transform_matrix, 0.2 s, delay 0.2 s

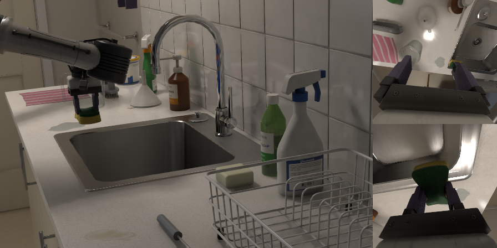R 376 41 988, 0 0 -100, -100 0 0, 45. L 584 252 1277, 0 0 -100, 0 -100 0, 94. Base. Camera 62 -1816 1432, 31 91 -27, 94 -34 -6
right matrix: -0.003 -1.000 -0.002 0.376 -1.000 0.003 0.003 0.041 -0.003 0.002 -1.000 0.988; gripper: 0.045
left matrix: 1.000 0.002 0.000 0.584 0.002 -1.000 0.001 0.252 0.000 -0.001 -1.000 1.277; gripper: 0.094
base: 0.000 0.000 0.000

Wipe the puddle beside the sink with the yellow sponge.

right matrix: -0.004 -1.000 -0.002 0.376 -1.000 0.004 0.002 0.039 -0.002 0.002 -1.000 0.988; gripper: 0.044
left matrix: 1.000 0.001 0.000 0.584 0.001 -1.000 0.000 0.251 0.000 0.000 -1.000 1.276
base: 0.000 0.034 0.000
